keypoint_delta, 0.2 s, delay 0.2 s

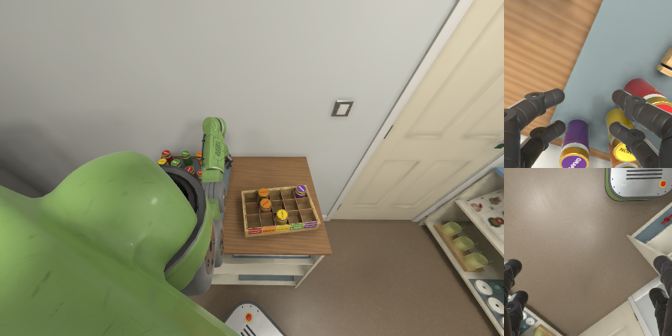R 503 605 -70, -1 100 0, -74 0 67, 126, tips 18 -74 147, 18 74 147, -18 74 147, -18 -74 147. L -165 676 641, -4 99 9, -93 -1 -37, 46, tips 19 31 147, 18 -31 147, -18 -31 147, -18 31 146. Base. Head 42 47. Camera 1668, 0 73 68, 100 1 0

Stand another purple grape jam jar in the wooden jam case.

R494497499502500500502501500 L495500499496500499504499502t500500500i500500500m500500500r500500500 B456571437 E499500
